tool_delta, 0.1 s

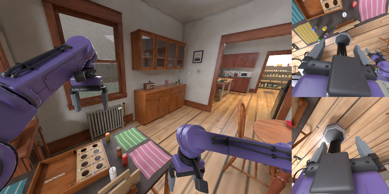R 145 423 256, 0 100 0, 99 0 15, 94. L -218 158 364, 0 100 0, 99 0 15, 94. Base. Head -8 17. Camera 696, 0 30 95, 100 0 0

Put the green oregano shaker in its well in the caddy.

R497497498500501500500 L494497498500501500500 B502500507
